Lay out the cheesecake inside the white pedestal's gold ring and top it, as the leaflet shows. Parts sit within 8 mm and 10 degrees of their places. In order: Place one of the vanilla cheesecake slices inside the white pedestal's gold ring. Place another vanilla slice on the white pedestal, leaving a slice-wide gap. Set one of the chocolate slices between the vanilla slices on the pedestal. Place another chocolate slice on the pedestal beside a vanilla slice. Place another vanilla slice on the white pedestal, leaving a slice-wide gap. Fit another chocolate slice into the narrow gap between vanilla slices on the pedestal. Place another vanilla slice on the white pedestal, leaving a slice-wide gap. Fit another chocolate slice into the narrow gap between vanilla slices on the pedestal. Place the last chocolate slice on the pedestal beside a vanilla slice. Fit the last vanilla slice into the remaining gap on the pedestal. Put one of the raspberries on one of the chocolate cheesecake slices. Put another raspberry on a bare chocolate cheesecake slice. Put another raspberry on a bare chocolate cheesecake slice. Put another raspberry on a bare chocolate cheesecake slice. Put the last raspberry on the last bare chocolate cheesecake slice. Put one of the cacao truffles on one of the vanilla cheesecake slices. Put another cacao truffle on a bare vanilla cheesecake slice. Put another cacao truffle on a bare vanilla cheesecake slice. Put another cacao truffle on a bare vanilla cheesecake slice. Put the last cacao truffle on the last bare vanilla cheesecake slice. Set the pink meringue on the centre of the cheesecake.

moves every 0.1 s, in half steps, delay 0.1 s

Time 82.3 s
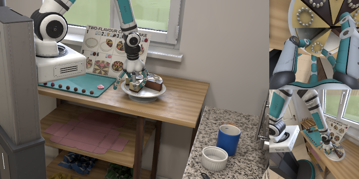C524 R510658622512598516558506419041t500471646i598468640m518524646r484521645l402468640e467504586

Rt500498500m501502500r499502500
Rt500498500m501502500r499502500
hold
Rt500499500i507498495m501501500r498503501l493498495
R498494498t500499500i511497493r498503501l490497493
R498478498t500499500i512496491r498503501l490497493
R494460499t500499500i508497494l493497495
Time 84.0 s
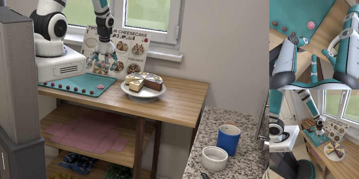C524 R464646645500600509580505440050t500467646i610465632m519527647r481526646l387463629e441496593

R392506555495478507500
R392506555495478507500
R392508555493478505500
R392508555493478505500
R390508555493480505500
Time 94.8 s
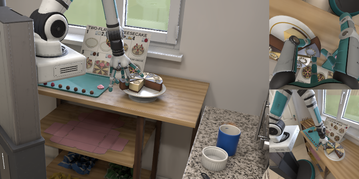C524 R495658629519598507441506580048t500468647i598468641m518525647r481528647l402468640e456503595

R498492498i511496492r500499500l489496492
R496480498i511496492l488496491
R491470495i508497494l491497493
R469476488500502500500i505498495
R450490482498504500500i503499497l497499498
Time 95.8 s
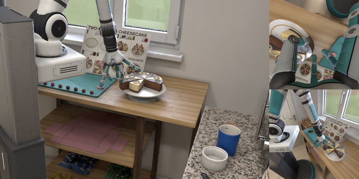C524 R487653627520598506442507581051t500467647i612464629m520527647r480527647l387463629e450498591

hold
R498500498
hold
hold
hold
R497518496t500504500m497496500r502497500
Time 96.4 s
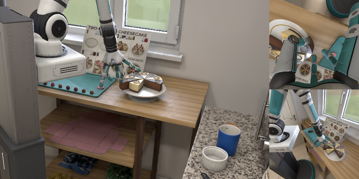C524 R487653627520598506442507581051t500467647i613464629m520527647r480527647l388463630e450498591

R497536496502502498500t500505500m496495500r503496500
R508528501t500505500r503496500
R522508505t500502499m498497499r501498499
R530498506t500505498i498500502m497496498r503496498l502501502
R531496508t500501500i500500501m499499500r501498500l500500499
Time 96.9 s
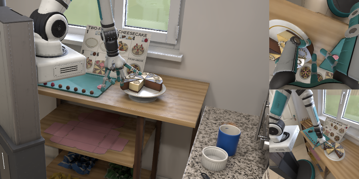C524 R489658628520598506443507582040t500472646i613464629m516522647r483523646l388463630e454502595

R530498506t500502500m499498499r501499500l500500499
R526498505t500502499i496501504m498498499r501498499l502501502
R514498502t500502499i494502505m499498499r501498499l504501504
hold
Rl505501504
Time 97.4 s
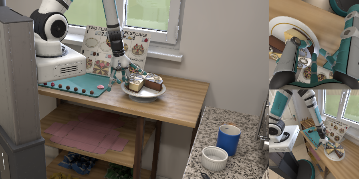C524 R495658629520598506443507582033t500475645i607465634m514519645r485521645l391465633e457503595

Ri495501503l502501502
R500498498i495502504l502501501
Rl502501501
R498496498l501500500
R493482495t500497501i502499499m501502501r498502501l497499498
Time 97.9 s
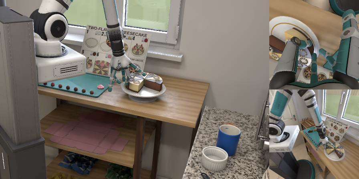C524 R495658630520598506443507582033t500475645i602467638m514519645r486520645l395466636e457503595

R482466496t500492501i507497494m504507501r495506501l494498496
R463456507498498504500t500489501i510497492m506509501r494508501l493498494
R440456525497496506500m506508501r495507501
R420474542495494507500m504505500
R405492552493492509500l496499496
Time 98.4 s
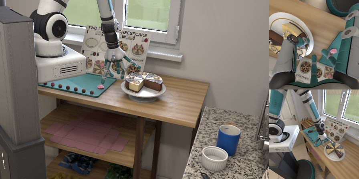C524 R486649633518598505442506581053t500465646i612464630m520528647r480528646l390464632e449498591

R398504558493492511500
R396508557495494511500
R396508557495494509500
R396508557493492509500
R396510557493492511500
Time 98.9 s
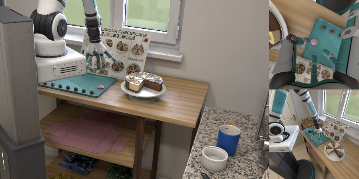C524 R455651650510600499435507576056t500464646i613464629m521529646r479529647l390464632e435500602

R398510558495494511500
R398508558495494511500
R396508557493492511500
R396510557493492509500
R398510558493494509500
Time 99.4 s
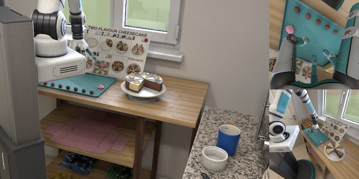C524 R430653664502600493430507571056t500464646i613464629m521529646r479529647l390464631e427505610

R398510558493494509500
R398510558493492511500
R398510558493492511500
R400512558493494509500
R407516553493494507500
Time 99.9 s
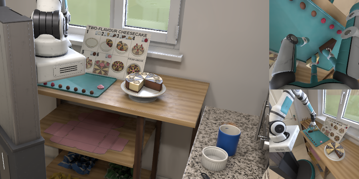C524 R400657682495599484425507566056t500464646i613464629m521529646r479529647l390464631e413519623

R420520542495496507500
R448520528497498506500
R474516513499498504500
hold
hold
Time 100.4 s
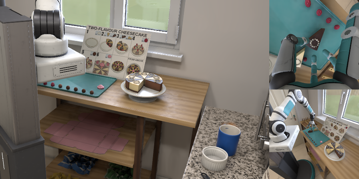C524 R387661688492598480423506564056t500464646i613464629m521529646r479529647l390464631e407528629

hold
R500498498
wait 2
R500518498
R502536498
R502542498500500498500
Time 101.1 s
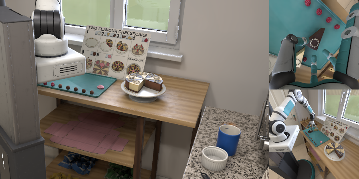C524 R388664688492598481423506564056t500464646i613464629m521529646r479529647l390464631e407531630

R500534498
R501526496
R500516498500502500500
R500508498
hold
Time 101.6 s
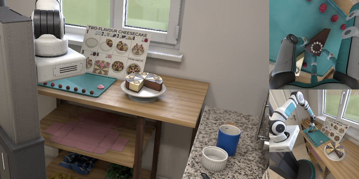C524 R388671689492598480423507564056t500464646i613464629m521529646r479529647l390464631e406535633

hold
Rt500501500m499499500r501499500l498499498
Rt500504500m497496500r503496500
Rt500508500m495493500r505493500
Rt500510500m494491500
Rt500504500m497496500l498499498
Rt500501500m499499500r501499500
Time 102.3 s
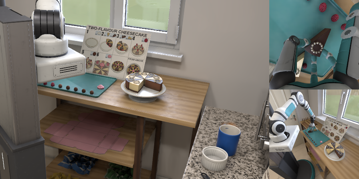C524 R388672689492598480424507564043t500470647i613464629m518525647r483523647l389464631e406535633

Rt500504498i499500501m498496498r502498499l499500499
Ri496501504r502497498l503501502
Rt500506498i494501505m497495498l505502504
Ri494502505r502497499l504501504
hold
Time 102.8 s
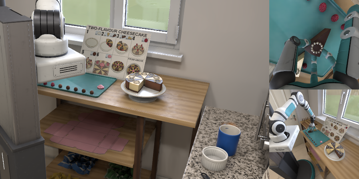C524 R388672689492598480424507564041t500471647i607465634m517524647r484521646l396466637e406535633

Ri495502504
Ri495502504r502498499l501500500
R500494498l502501501
R500478498i497501502l503501502
R502458496m496495498l505502503
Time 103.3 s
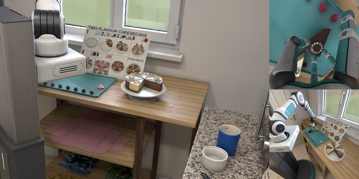C524 R388671689492598480424507564041t500471647i602467638m518524647r485521646l397466637e406535633

R509428491500504500500l505502504
R522404483500512500500i498500501
R546400472500526500500
R568414458500540500500m497494497l501500500
R585438446498552500500i498501501l499499499
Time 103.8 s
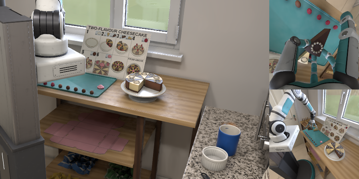C524 R397649683489598483437506577041t500471647i599468640m517524647r484521646l402468641e414516621

R596460440498558500500
R603478436498560500500l501500500
R605488435500560500500
R605494435500562500500
R603496434498562500500
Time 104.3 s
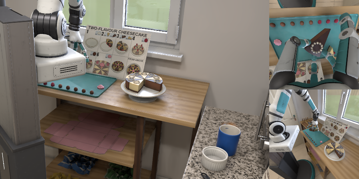C524 R424643667481598492487506599040t500471647i597469641m517524647r485521646l403468641e428503607

R603496434498560500500
R603494434500560498500
R603494434500562498500
R603494434498562498500
R603494434498562500500
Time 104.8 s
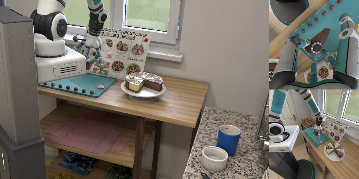C524 R449642653479598502538506592040t500471647i597469641m517524647r485521646l403468641e438498598

R603494434500562500500
R603494434500562498500
R601496434498560498500
R601496436498560498500
R603496436498562500500r502499500
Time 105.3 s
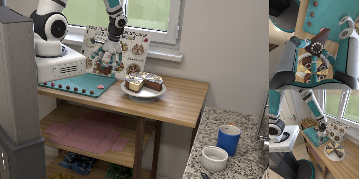C524 R477641636483598513582507557040t500471647i597469641m517524647r485521646l403468641e449496586

R603494434500562498500
R603494434500562498500
R603496434498562498500
R603498436498560500500
R598504442498558500500
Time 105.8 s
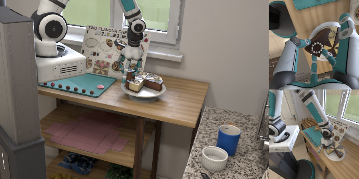C524 R505641619493598520600507502041t500471647i597469641m518524647r485522647l403468641e458496577

R587508447500552498500
R559512463500536498500
R531512480498520498500
R511506493
hold
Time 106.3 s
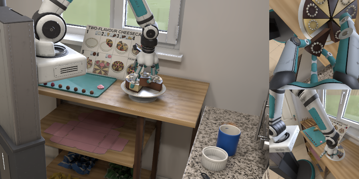C524 R521644610500598521594507468041t500471647i597469641m518524647r485522647l403468641e466500573

R498498498
hold
hold
hold
R498522498
R498544498502502500500
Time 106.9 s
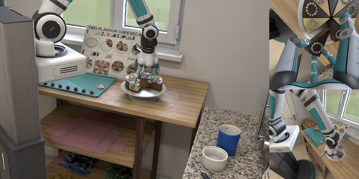C524 R521644609500598520595506468041t500471647i597469641m518524647r485522647l403468641e467500573

R498554498
R500548498
R498534498
R498520498
R498508498502502498500
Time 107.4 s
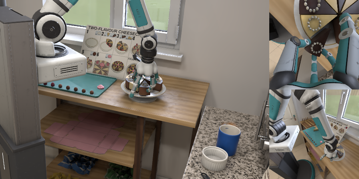C524 R521657610500598521594507468041t500471647i597469641m518524647r485522647l403468641e475507577

hold
hold
hold
hold
R500502498t500503499m498497499r501499499
Rt500501500m500499500r500499500
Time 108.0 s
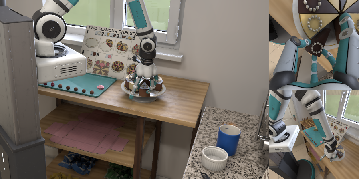C524 R521657610501598522594507467041t500471647i597469641m518524647r485522647l403468641e475507577

R498502498t500499500m500501500r500501500
Rt500499500m500501500r499501500
Rt500499500m500501500r499502500
Rt500499500m501501500
R498498500t500496499m503504499r497504500
R498496498
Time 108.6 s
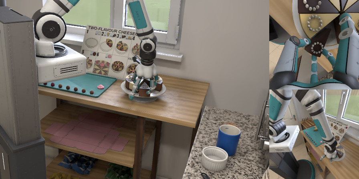C524 R521658610501598522594507467044t500469647i597469641m519526647r484523647l403468641e476507577

R500494498t500498500i504499497m501502500r497504500l496499497
R500492498i510497493m499499500l491497494
R499480496i511496492l490497493
R498470488i510496492l492498494
R498474466498498500500i507497494l493498494
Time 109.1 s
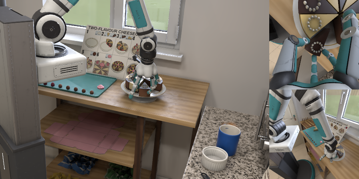C524 R521656609501598522594507467052t500466647i605466635m520528647r481527647l396466636e475506576

R497488447498496502500
R499496460498496502500i503499498
hold
R498500498l499500499
hold
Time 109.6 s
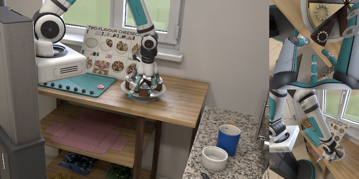C524 R521653601500598520595507469051t500466647i613463629m520527647r480527647l389464630e473504572

R498502498t500503500m499499500r501498500l498499499
R499518494502500498500t500506500m497496500r503496500
R497536496r503496500
R497528508t500504500m497496500r503496500
R499508522t500504499m499498499r502497499
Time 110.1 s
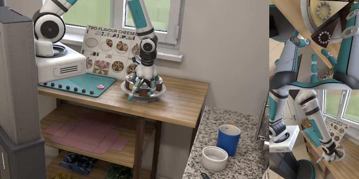C524 R521657601500598521595507469043t500471647i613463629m518524647r482525647l387463629e476506572

R498498530t500505498i497501503m498497499r503496499l504501503
R498498532t500500499i500500499m500499500r500499500l500501500
R500498528t500498500l499500499
R499498524
R498498512t500499501i504499496
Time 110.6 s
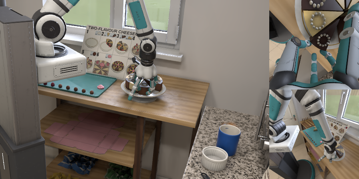C524 R521658608500598521595506469037t500474646i610464632m516522646r484521646l388464630e476507577

R499498504i504499496
hold
hold
hold
R497482490t500496500m502503500r498503500
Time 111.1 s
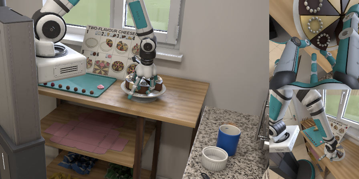C524 R521658610500598521595506469038t500473647i610464632m516522646r484522647l387463629e476508578

R496464485t500491500m504505500r496506500
R480446501498500500500t500491500m505507500r495507500
R460440525496498501500
R437454554494496501500t500498500
R418478570494494503500m501501500
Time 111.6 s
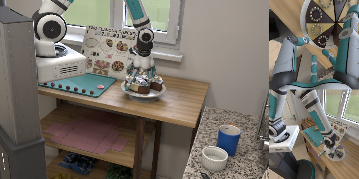C524 R513646615500598518595506470056t500464647i610464632m521529646r479529647l387463629e464500577

R409496579492494503500
R409504579492494503500
R410506577494494503500
R410508575494494503500
R410508575494494503500
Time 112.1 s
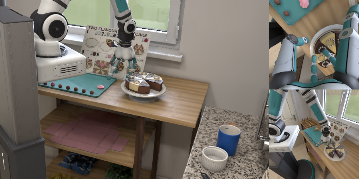C524 R489648636497599510597506475056t500464647i610464632m521529646r479529647l387463629e454499589

R412508577494494503500
R412508577494494503500
R412508577494494503500
R410508577494494503500
R410508577492494503500
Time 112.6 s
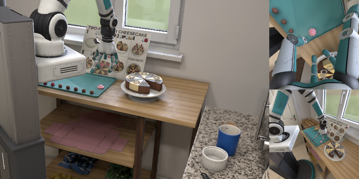C524 R468650655495600503598505479056t500464647i610464632m521529646r479529647l387463629e446502600

R410508575492494503500
R412508575494494503500
R412508575494494503500
R410508577494494503500
R410508577494494503500
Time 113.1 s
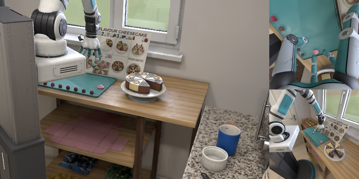C524 R443653676494600495599506484056t500464647i610464632m521529646r479529647l387463629e436510614

R412508577492494503500
R412508575492494501500
R410508575494494501500
R410510575494494503500
R412512575494494503500
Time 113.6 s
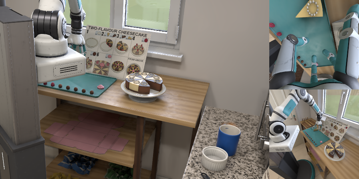C524 R419655697493599487599506490056t500464647i610464632m521529646r479529647l387463629e424524628

R418518570494496501500
R430520560494496501500
R455518537
R478514515
R494506503
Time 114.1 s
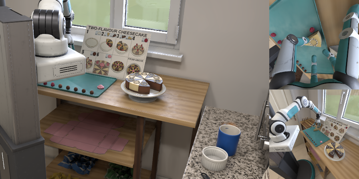C524 R401661713493598480600506493056t500464647i610464632m521529646r479529647l387463629e414545638

hold
hold
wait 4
R501496496
hold
hold
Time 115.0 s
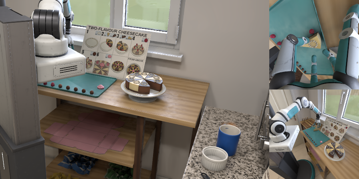C524 R401661713492598481600506493056t500464647i610464632m521529646r479529647l387463629e414545638

hold
R499516496
R499536496500498500500
R499542496
R501534496
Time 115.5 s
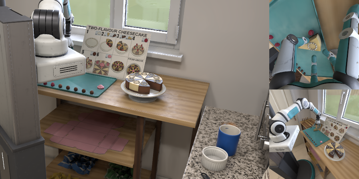C524 R401666713493598481600506494056t500464647i610464632m521529646r479529647l387463629e414548639

R501524496500500500500
R501516496
hold
hold
hold
